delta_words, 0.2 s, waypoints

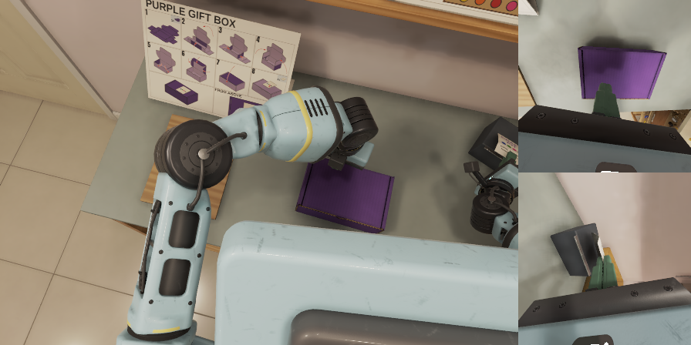R 640 840 321, 59 30 75, 18 -96 23, 0. L 189 793 287, 7 100 -3, 89 -7 -45, 0. Base. Camera 977, 0 95 32, 100 0 0

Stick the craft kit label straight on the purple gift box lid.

R left 46 up 12 near 14 tipaway 1 ccw 2 tipright 1 close 1 L right 0 tipaway 0 B500500500
